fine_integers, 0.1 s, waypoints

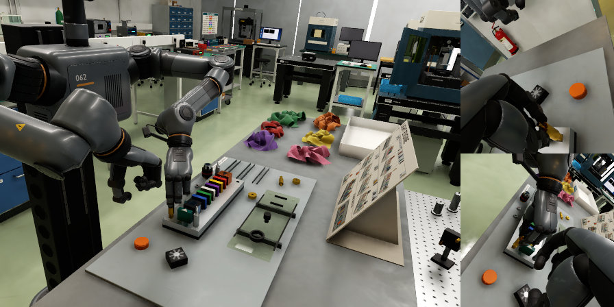R 488 -260 190, 0 0 -100, 10 99 0, 15, tips 18 25 108, 26 68 109, 6 44 75, -13 40 67. L 469 -105 92, 3 -4 -100, -59 80 -5, 0, tips 17 -35 123, 25 -60 125, 6 -44 122, -14 -43 56. Base. Camera 888 -692 545, -38 83 -40, 89 44 7
48778,-26034,18995,1628,31333,20,1469,1768,2474,10774,2585,6776,10945,560,4410,7519,-1310,4033,6706,46900,-10472,9174,-9766,29674,-704,35,1686,-3516,12338,2470,-6042,12524,560,-4362,12158,-1359,-4310,5615,0,0,0

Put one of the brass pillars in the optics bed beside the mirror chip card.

48762,-25995,19001,1524,31240,40,1468,1778,2410,10794,2619,6779,10942,560,4382,7569,-1294,4024,6720,46928,-10494,8178,-9591,29728,-695,0,2029,-5078,11821,2370,-4642,11996,560,-4169,12051,-1343,-4266,5652,-1,2,-3
